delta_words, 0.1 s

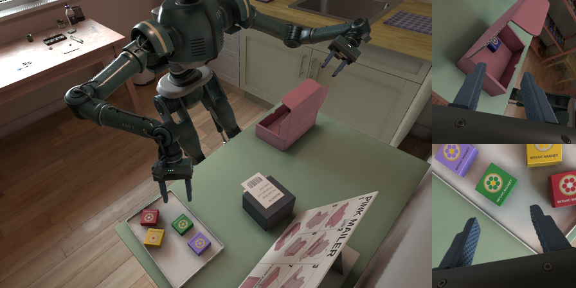R -165 701 471, 3 92 -39, -100 2 -1, 62. L 402 580 948, -64 46 -61, -75 -52 40, 44. Base. Camera 783, -5 71 70, 100 7 0

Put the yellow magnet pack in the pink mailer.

R left 36 down 4 near 36 tipnear 2 cw 4 tipleft 1 L right 1 down 1 away 1 tipnear 5 cw 2 tipright 7 B500500500
